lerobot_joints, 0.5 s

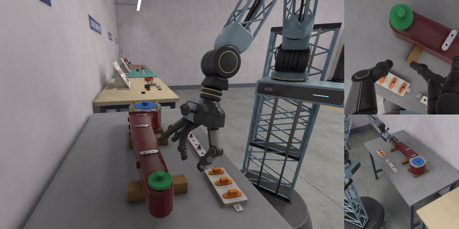R joints -3 40 -15 107 31 17 65, 779 -103 149, 31 -5 -95, -19 -98 -1, 44, tips 0 -35 176, 30 125 157, 0 32 178, -30 125 157. Torso joints 573. Camera 1149 125 441, -72 -60 -34, -64 76 1
{"j1.pos": -3.2, "j2.pos": 40.1, "j3.pos": -14.7, "j4.pos": 107.5, "j5.pos": 31.3, "j6.pos": 17.1, "j7.pos": 65.4, "grip.pos": 29, "thumb_x.pos": 0.0, "thumb_y.pos": -35.1, "thumb_z.pos": 175.8, "index_x.pos": 30.3, "index_y.pos": 124.7, "index_z.pos": 156.8, "middle_x.pos": 0.0, "middle_y.pos": 32.2, "middle_z.pos": 177.8, "ring_x.pos": -30.3, "ring_y.pos": 124.7, "ring_z.pos": 156.6, "t1.pos": 572.5}

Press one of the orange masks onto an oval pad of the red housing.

{"j1.pos": -18.3, "j2.pos": 43.9, "j3.pos": -29.0, "j4.pos": 114.5, "j5.pos": 33.9, "j6.pos": 21.7, "j7.pos": 85.7, "grip.pos": 29, "thumb_x.pos": 0.0, "thumb_y.pos": -34.9, "thumb_z.pos": 175.5, "index_x.pos": 30.3, "index_y.pos": 124.9, "index_z.pos": 156.6, "middle_x.pos": 0.0, "middle_y.pos": 32.9, "middle_z.pos": 177.6, "ring_x.pos": -30.3, "ring_y.pos": 125.6, "ring_z.pos": 156.7, "t1.pos": 572.5}
